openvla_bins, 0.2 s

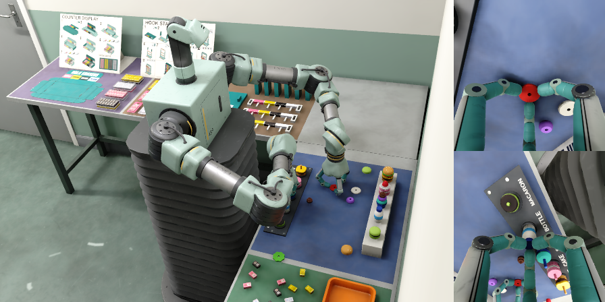R 203 169 1681, 12 77 62, -13 -61 78, 12, tips 0 -14 132, 12 7 132, -12 8 132. L 398 138 1779, 11 77 63, 79 -45 42, 28, tips 0 23 132, 20 -10 132, -18 -11 132. Base. Camera 1262, -11 -77 -62

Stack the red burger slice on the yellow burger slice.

128 131 130 128 128 128 28 128 128 128 128 128 128 128 128 128 128 128 128 128 128 128 24 128 128 128 126 129 127 129 129 127 128 128 128
